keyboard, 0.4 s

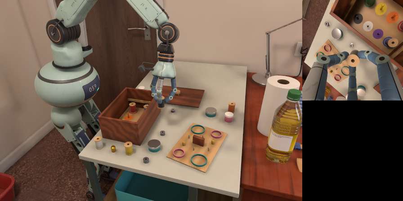R 8 482 801, -17 94 -29, 24 32 91, 25, tips 0 -18 146, 19 11 146, -18 10 146. Base. Camera 1426, -3 52 85, 100 7 0

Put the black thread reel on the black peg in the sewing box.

> a50 r14 s18 i2 q16 l1 x15
